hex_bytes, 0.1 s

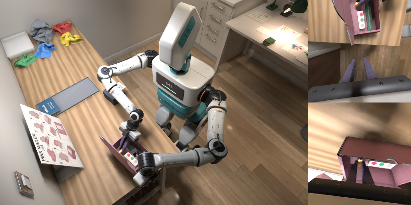R -228 1123 467, -41 80 -44, 73 0 -68, 16. L -50 977 246, 0 100 0, 68 0 73, 30. Base. Camera 1157, -2 81 59, 100 3 0

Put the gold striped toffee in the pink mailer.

81C7FD824800800800C8B800800800800800800C3F800800800
